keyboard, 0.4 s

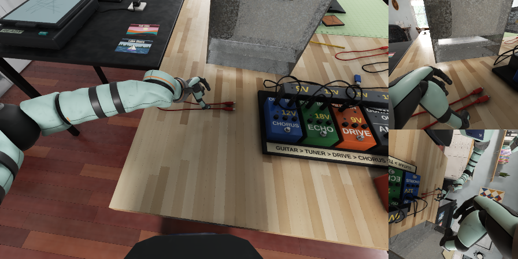R 411 173 316, -24 64 73, -95 0 -32, 14, tips 14 21 91, 14 58 92, 5 37 62. L 49 416 386, 66 75 -3, -5 0 -100, 41, tips 12 -3 98, 13 -76 99, 6 -36 62. Base. Head -1 44. Camera 473, 0 84 54, 100 0 0

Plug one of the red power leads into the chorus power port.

L> d18 f9 s7 x1
